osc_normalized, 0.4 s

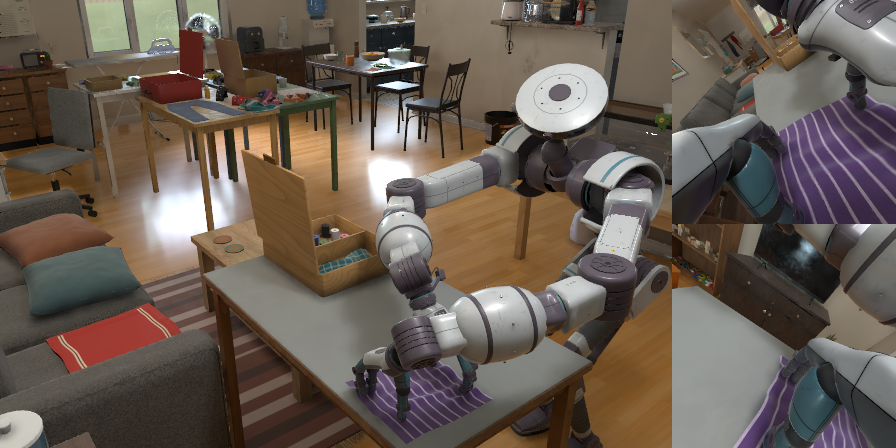R 745 331 27, 0 0 -100, -21 98 1, 90, tips 21 4 153, 30 114 155, 6 114 154. L 929 353 27, 1 0 -100, -20 98 0, 90, tips 22 -3 153, 30 -113 154, 6 -115 154. Base. Camera 1440 1294 915, -36 -84 -40, -91 41 -3

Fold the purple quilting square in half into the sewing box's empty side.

[-0.002, 0.014, 0.018, -0.001, -0.002, -0.048, -0.36, 0.001, 0.034, 0.001, 0.000, -0.034, -0.006, 0.000, -0.040, 0.000, 0.000, 0.000, 0.009, 0.000, 0.000, 0.000, -0.38, -0.005, -0.020, 0.001, 0.000, 0.026, 0.000, 0.000, 0.028, 0.000, 0.000, 0.000, 0.000]
